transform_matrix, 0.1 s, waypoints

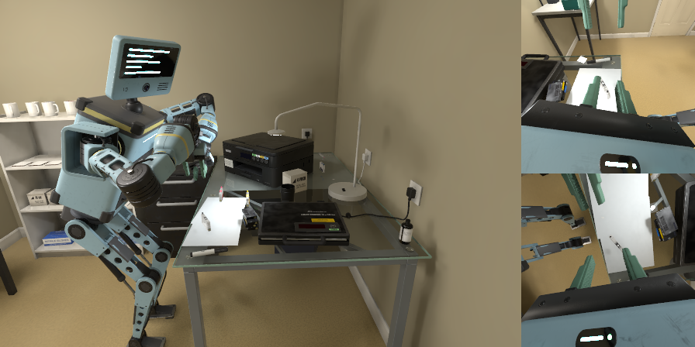R 383 -161 251, 0 26 -97, 100 -4 -1, 50. L 374 -51 194, 6 -92 -40, -96 5 -26, 27. Base. Camera 631 -1229 621, 1 94 -34, 100 -2 -3
right matrix: 0.043 0.999 0.004 0.383 0.965 -0.043 0.258 -0.161 0.258 -0.008 -0.966 0.251; gripper: 0.050
left matrix: -0.262 -0.963 0.059 0.374 -0.396 0.051 -0.917 -0.051 0.880 -0.263 -0.395 0.194; gripper: 0.027
base: 0.000 0.000 0.000

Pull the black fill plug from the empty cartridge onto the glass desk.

right matrix: 0.043 0.999 0.008 0.384 0.965 -0.043 0.259 -0.155 0.259 -0.004 -0.966 0.231; gripper: 0.027
left matrix: -0.170 -0.979 0.116 0.373 -0.414 -0.036 -0.910 -0.058 0.894 -0.202 -0.399 0.177
